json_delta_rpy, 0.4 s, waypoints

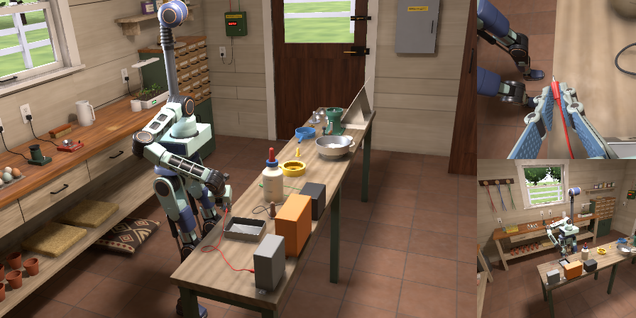R 326 -204 41, -12 57 -81, 98 22 1, 13. Base. Camera 1121 -1833 1078, -37 84 -40, 93 37 -7

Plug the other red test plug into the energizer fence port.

{"arm": {"position": {"x": 28.3, "y": -4.9, "z": 92.4}, "rotation": {"roll": -13.4, "pitch": -5.9, "yaw": -19.3}, "grip": 0.00}}
